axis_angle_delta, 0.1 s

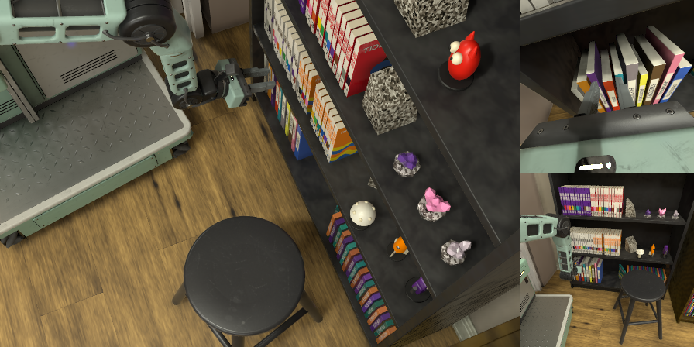R 341 490 264, 15 92 -36, 99 -16 0, 30. Camera 1037 38 1610, -33 21 -92, 52 85 0

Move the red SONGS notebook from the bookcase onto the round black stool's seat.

position: 0.2 1.6 -0.1; gripper: 0.0
